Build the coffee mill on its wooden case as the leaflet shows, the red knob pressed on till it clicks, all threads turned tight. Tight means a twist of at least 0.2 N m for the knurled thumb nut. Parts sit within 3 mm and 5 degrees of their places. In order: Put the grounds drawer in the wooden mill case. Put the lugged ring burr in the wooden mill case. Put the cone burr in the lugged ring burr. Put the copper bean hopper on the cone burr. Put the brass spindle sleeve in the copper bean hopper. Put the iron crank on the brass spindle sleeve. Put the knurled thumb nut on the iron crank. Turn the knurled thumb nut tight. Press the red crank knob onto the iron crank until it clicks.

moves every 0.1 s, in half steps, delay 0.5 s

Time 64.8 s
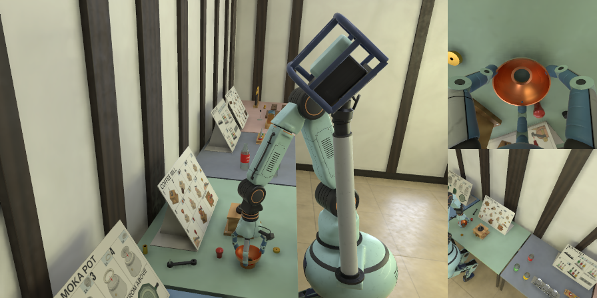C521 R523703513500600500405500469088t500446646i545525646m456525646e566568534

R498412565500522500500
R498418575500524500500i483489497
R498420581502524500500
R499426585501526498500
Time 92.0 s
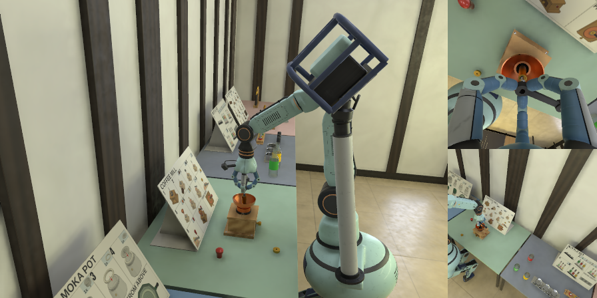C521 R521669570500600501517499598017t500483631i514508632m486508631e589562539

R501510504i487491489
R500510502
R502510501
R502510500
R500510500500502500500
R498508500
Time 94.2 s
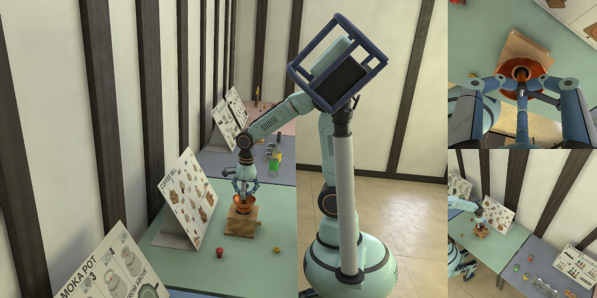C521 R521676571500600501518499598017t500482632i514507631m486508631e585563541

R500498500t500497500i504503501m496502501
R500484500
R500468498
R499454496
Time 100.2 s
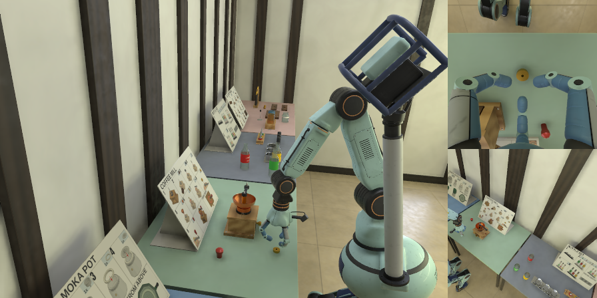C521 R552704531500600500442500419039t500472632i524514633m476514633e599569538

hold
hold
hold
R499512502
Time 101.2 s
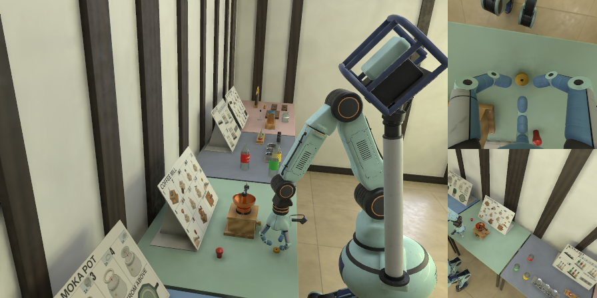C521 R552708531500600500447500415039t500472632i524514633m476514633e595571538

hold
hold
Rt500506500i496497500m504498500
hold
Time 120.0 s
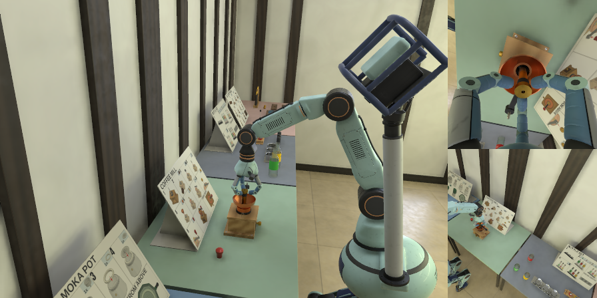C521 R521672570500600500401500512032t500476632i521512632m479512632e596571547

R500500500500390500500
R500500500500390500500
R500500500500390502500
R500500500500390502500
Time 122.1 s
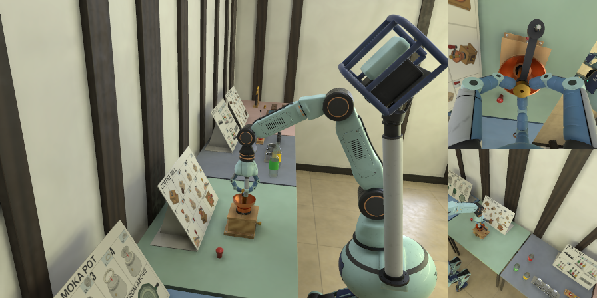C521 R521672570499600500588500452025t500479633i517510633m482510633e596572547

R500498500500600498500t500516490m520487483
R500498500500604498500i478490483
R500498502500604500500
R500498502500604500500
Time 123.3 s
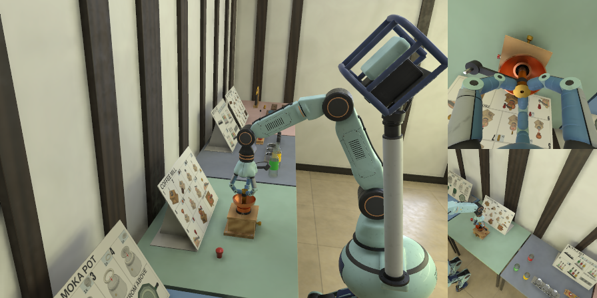C521 R521673570500600500455500411020t500481631i516508631m485510631e596572547

R502498500500604500500
R502498500500606500500
R502498500500602500500
R502498500500604500500
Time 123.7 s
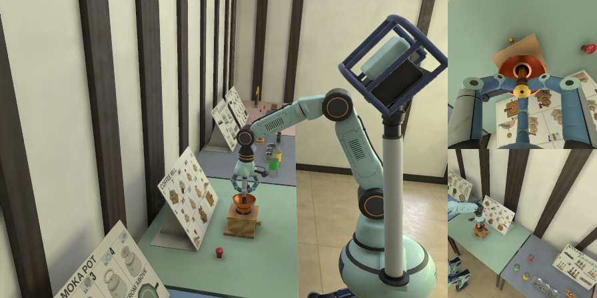C521 R521673570500600500405500469020t500481631i516508631m485510631e596572547

R500498500500604500500
R500498498500604500500
R500498498500604500500
R500498498498604500500t500515489i478490482
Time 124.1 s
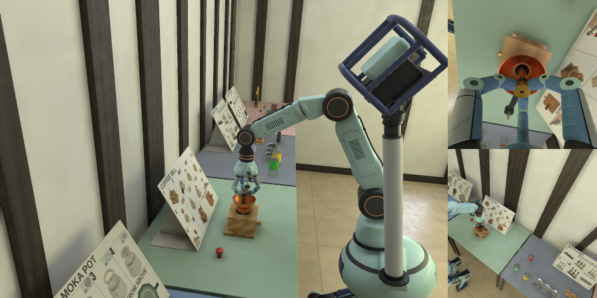C521 R521673570500600500415500553020t500481631i516508631m485510631e596572547

R500498498500604500500
R500498498500604500500
R500498500500606500500
R500496500500604500500
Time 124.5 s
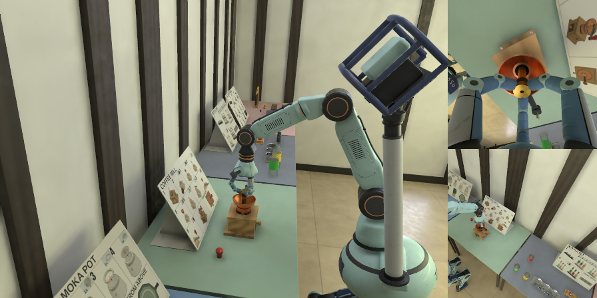C521 R521673570500600500477500597020t500481631i516508631m485510631e596572547

R498496499500604500500
R498498500500604500500
R498498500500604498500
R498496500500598498500
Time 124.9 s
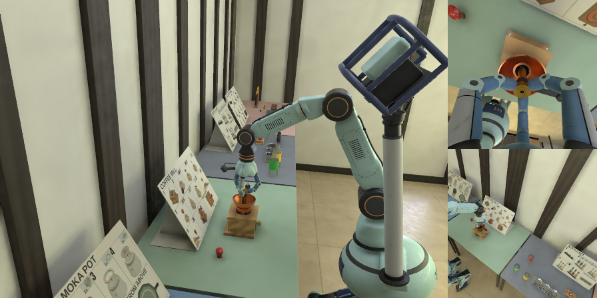C521 R521673570500600499552501585020t500482631i515509631m485510631e596572547

R498496500500562500500
hold
Rt500515490i478490483m520486482
hold
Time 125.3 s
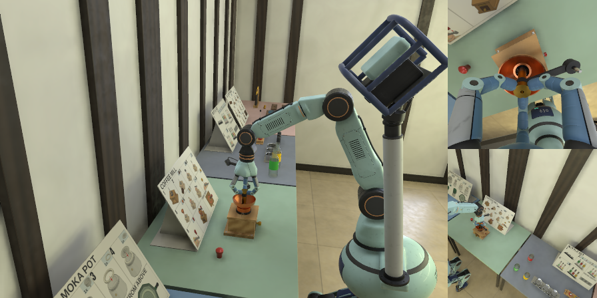C521 R521673570499600500594501533020t500482631i515509631m485510631e596572547

Rt500511493i482492488m516489487
R498498500500496500500t500504498i493497497m506496497
R498498500500492500500t500499500i501500500m500501500
R498498500500484500500t500497500i502501500m498501500
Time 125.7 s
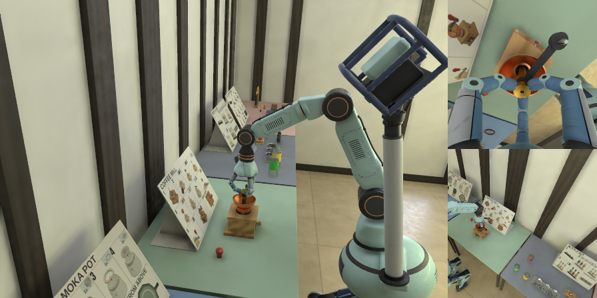C521 R521673570500600499599500487020t500482631i515509631m485510631e596572547

R500498500500472500500t500496499i503501499m498501499
R500500500500440500500
R500500500500408500500t500499500
R500500500500394502500
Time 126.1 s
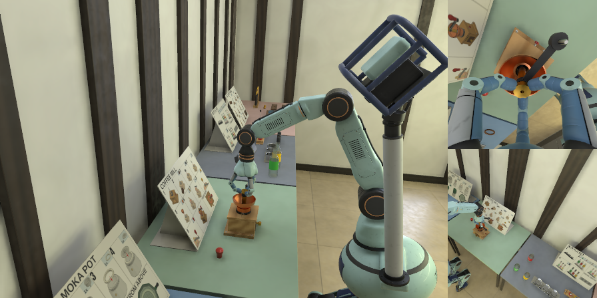C521 R521673570500600500599500488022t500481632i516510632m484510632e596572547

R500500500500390502500m499501500
R500500500500388500500
R500500500500388500500t500499500i501501500
R500502500500392500500t500499501i501501501m499500501
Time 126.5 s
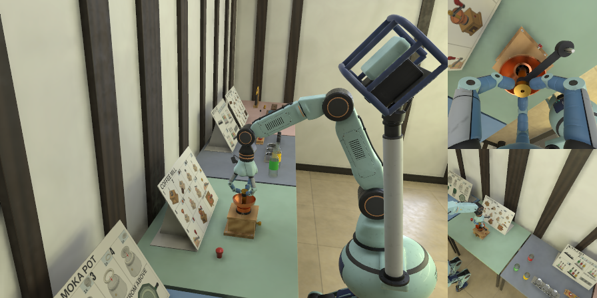C521 R521672570500600500597500523028t500477631i519511632m482512632e596572547

R500500500500390500500i501501501m499500501
R500500500500390502500i501500501
R500500500500390502500m499500500
R500500500500390500500
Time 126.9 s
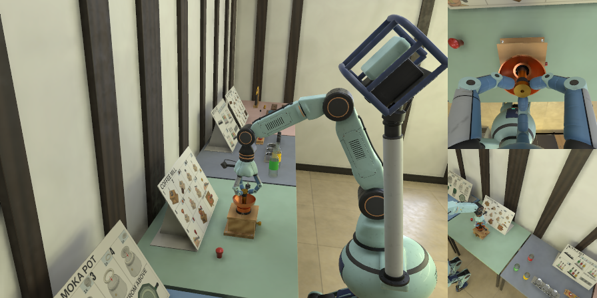C521 R521672570500600500558501582029t500477631i519511631m481512632e596572547

R500500500500390500500
R500500500500390500500
R500500500500388500500
R500500500500388500500
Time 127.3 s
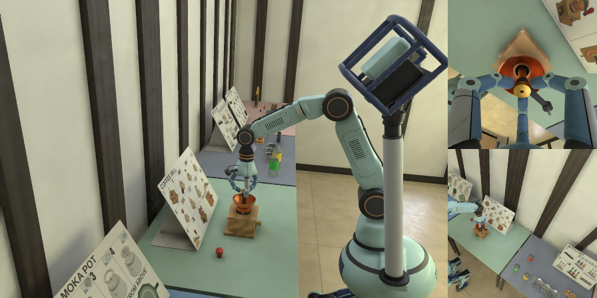C521 R521672570499600500470500595031t500476632i520512632m480512632e596572547

R500500500500390500500
R500500500500390500500
R500500500500390500500
R500500500500390502500
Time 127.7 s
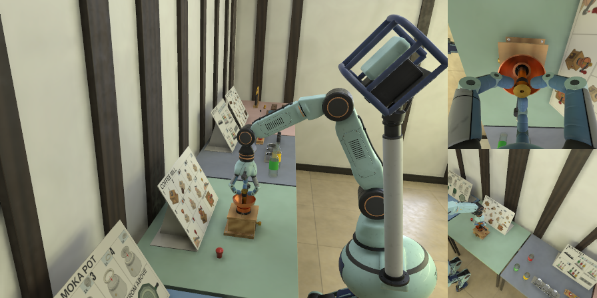C521 R521672570500600500414500551032t500476632i520512633m479512632e596572547

R500500500500390502500
R500500500500390500500
R500500500500390500500
R500500500500390500500
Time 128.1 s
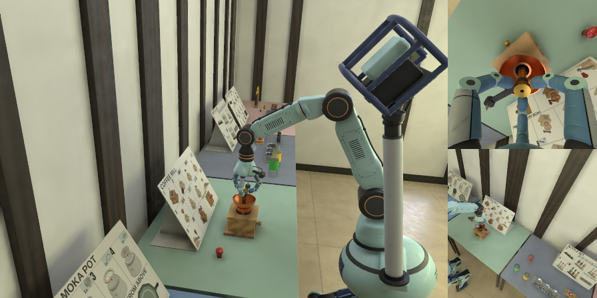C521 R521672570500600499408500461032t500476632i520512633m479512632e595572547

R500500500500390502500
R500500500500390502500
R500500500500390500500
R500500500500390500500
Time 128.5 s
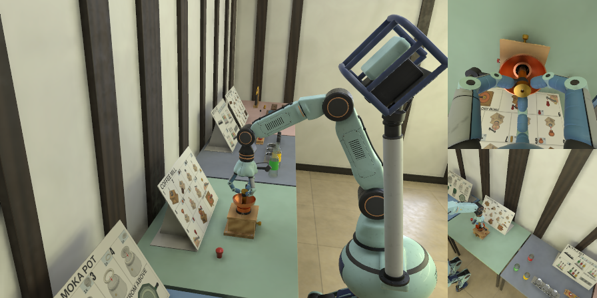C521 R521672570500600500457500410032t500476632i520512633m479512632e596572547

R500500500500396502500
R500500500500434502500
R500500500500476500500
hold
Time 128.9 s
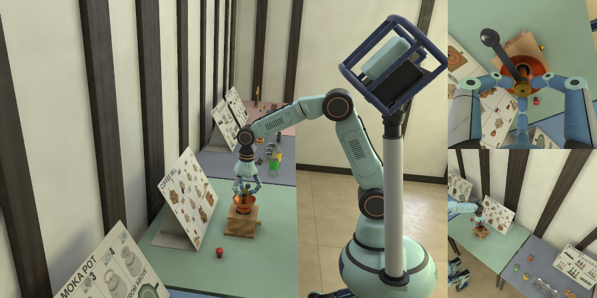C521 R521672570500600500538500407032t500476632i520512633m479512632e596572547

hold
R500500500500504500500t500505500i496498500m504497500
R500500500500506500500
R500500500500506500500t500504500i496498500
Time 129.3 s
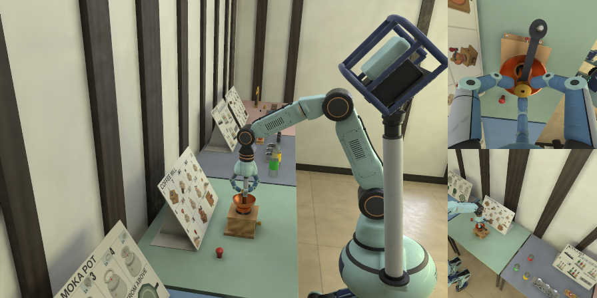C521 R521672570499600500588500453032t500476632i520512633m479512632e596572547

R500500500500506500500t500499500i500500499
R500500500500506500500t500505496i491495494m509495494
R500500500500514500500t500512492i482490487m517490487
R500500500500548500500t500515490i480488484m519489484
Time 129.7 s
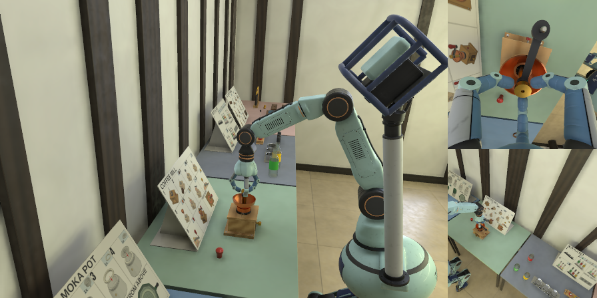C521 R521672570500600500588500453030t500478632i520511633m480512632e596572547

R500500500500584500500t500511493i483490488m516491488
R500498500500600500500t500510494i484492489m514491490
R500498500500604498500t500512493i482492487m516489488
R500498500500604498500t500513492i480490485m518488486
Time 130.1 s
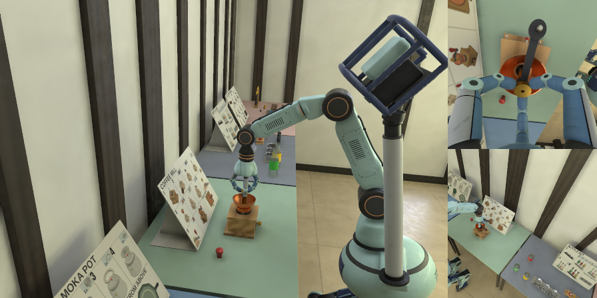C521 R521673570500600500585500448023t500481632i517510632m484510632e596572547

R500498500500604500500t500515490i478489483m520487484
R502498500500604500500
R502498500500604500500m519487484
R502500500500604498500i478490483
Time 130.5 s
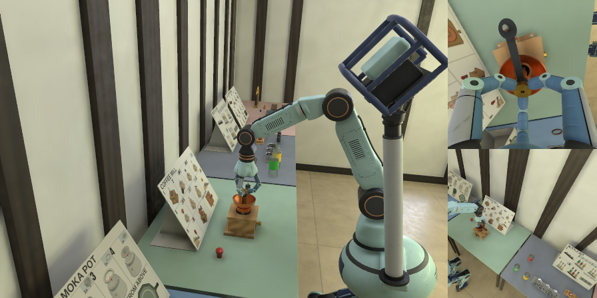C521 R521673570499600500540500408021t500482631i517508631m485510631e596572547

R502498500500604498500
R500498500500604500500
R500500500500604500500
R502498500500604500500
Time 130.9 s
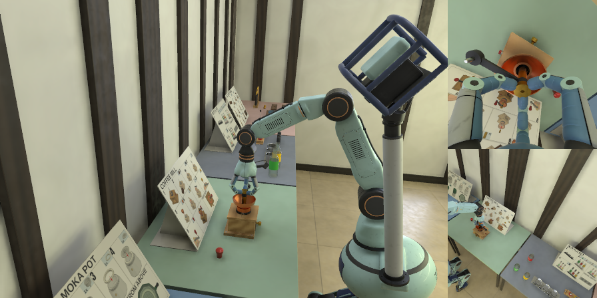C521 R521673570500600500473500404020t500482631i517508631m485509631e596572547

R502498500500604500500
R502500500500604500500
R502500500500604500500
R500498500500604500500
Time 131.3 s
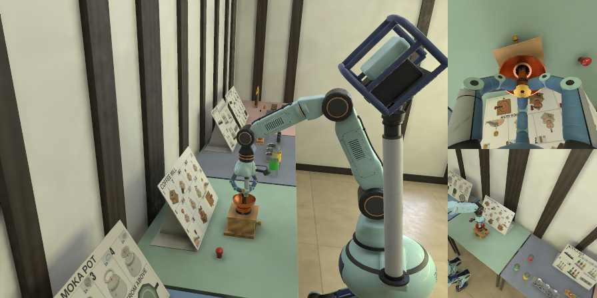C521 R521673570500600500408500460020t500482631i516508631m485509631e595572547

R500498500500604500500
R502500500500604500500
R502500500500604500500
R500498500500604500500
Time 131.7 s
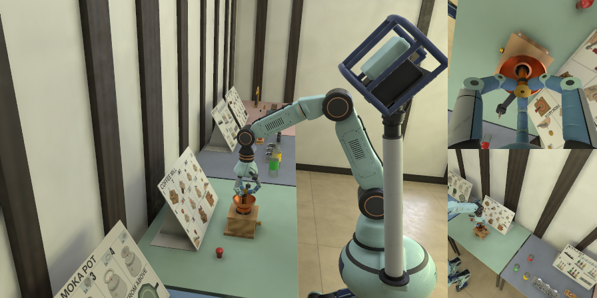C521 R521673570500600500404500527020t500482631i516509631m485509631e596572547

R500500500500604500500
R502500500500606500500
R502500500500604500500
R502500500500604500500
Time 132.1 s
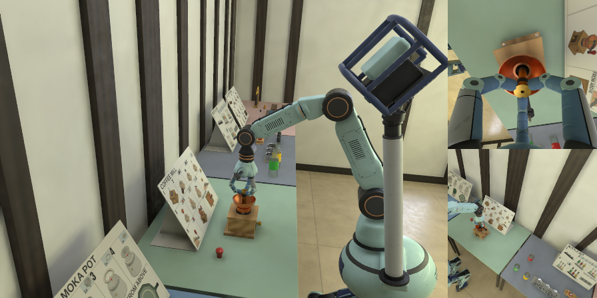C521 R521673570500600500459500591020t500482631i516509631m485509631e596572547

R502500500500606500500
R502500500500604500500
R502500500500604500500
R502500500500604500500
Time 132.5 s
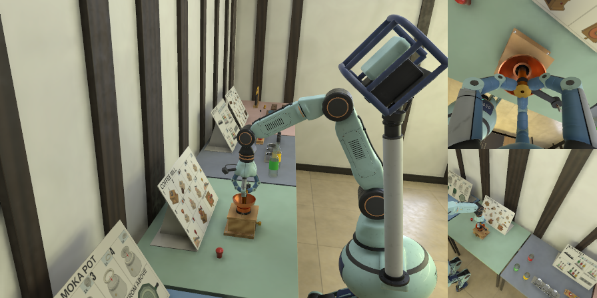C521 R521673570500600500526500597020t500482631i516508631m485509631e596572547

R502500500500596500500m519486483
R502500500500560498500
hold
R502500500500504500500
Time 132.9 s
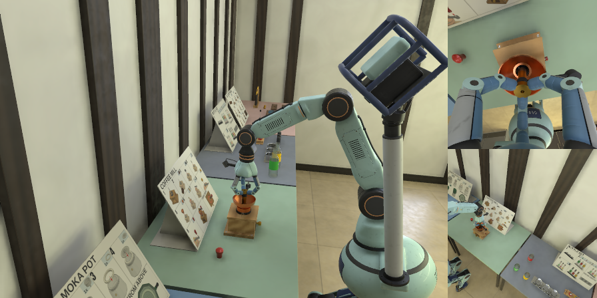C521 R521673570500600500586500550020t500482631i516508631m485509631e596572547

hold
hold
R502500500500494500500t500512492i483492488m515490488
R502500500500490500500t500504498i494497497m506496497
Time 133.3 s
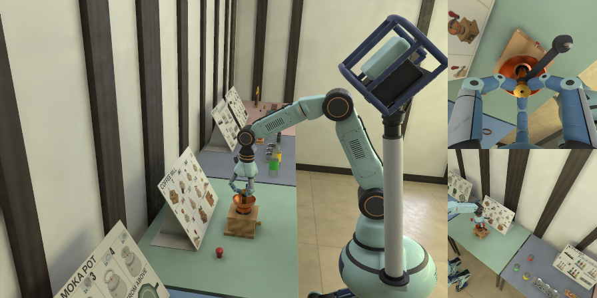C521 R521673570500600500599500488020t500482631i516508631m485508631e596572547

R502500500500484500500t500499500i501500500m500501500
R502500500500474500500t500497500i502501500m498502500
R500500500500444500500t500496500i504502500m497502500
R500500500500414500500t500489501i510506500m490507500
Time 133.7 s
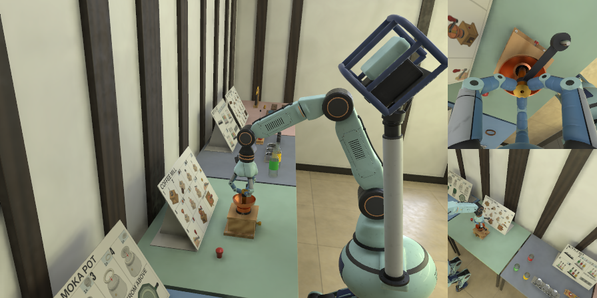C521 R521673570500600500599500486020t500482631i516508631m484508631e596572547

R500500500500400500500t500489501i510507500
R500500500500398500500t500494501i506504501m494504501
R500500500500398502500t500499500
R500500500500398502500
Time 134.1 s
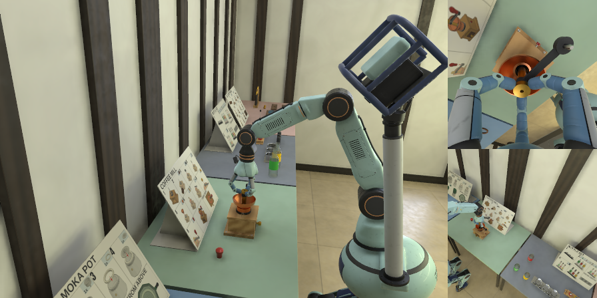C521 R521673570500600500600500504026t500478632i518510632m482509632e596572547

R500500500500398500500
R500500500500398500500
R500500500500398500500
R500500500500398500500
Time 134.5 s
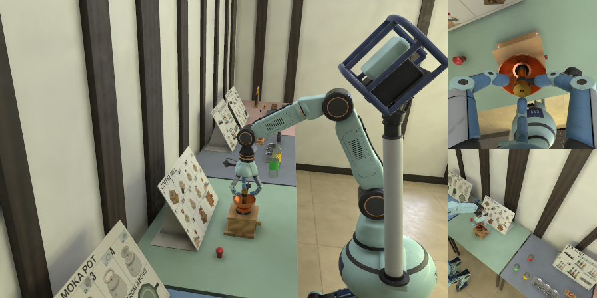C521 R521673570500600500572500570047t500468633i527515632m474515632e596572547

R500500500500398500500
R500500500500398500500
R500500500500398500500
R500500500500398500500
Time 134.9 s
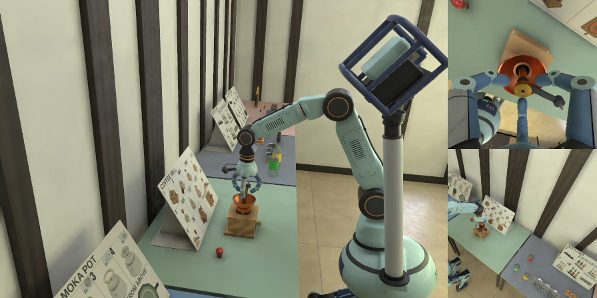C521 R521673570500600500503500600046t500469633i527515633m473515633e596572547

R500500500500400500500
R500500500500400500500
R500500500500398500500
R500502500500398500500
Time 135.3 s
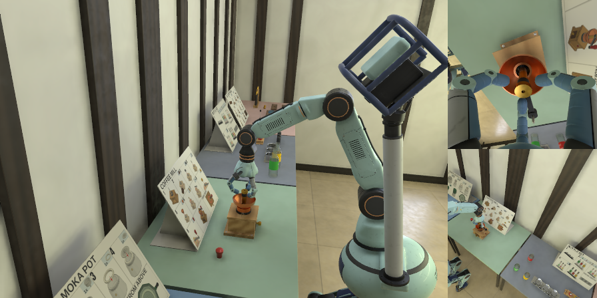C521 R521673570500600500432500574046t500469633i527515633m473515633e596572547

R500512500500398500500
R500520500500402500500
R500516500500416500500
R500506500500432500500
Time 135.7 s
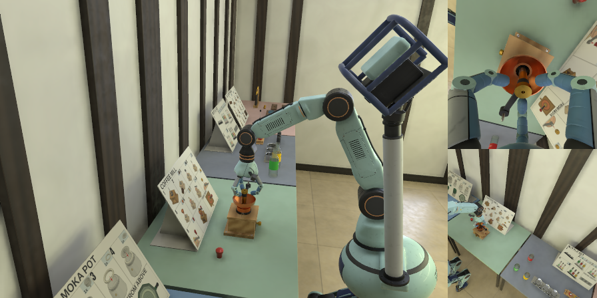C521 R521673570500600500400500507046t500469633i527515633m473515633e596572547

R500500500500454500500
R500500500500472500500
R500500500500486500500
hold
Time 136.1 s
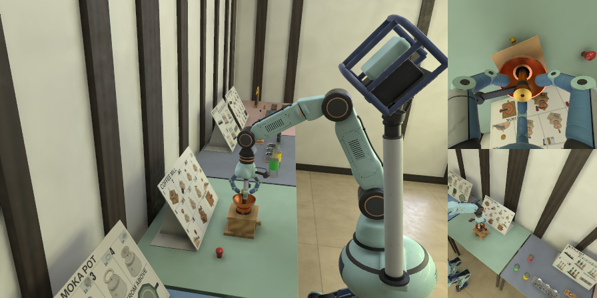C521 R521676570500600500422500438046t500469633i527515633m473515633e595572548

hold
hold
hold
Rt500501500
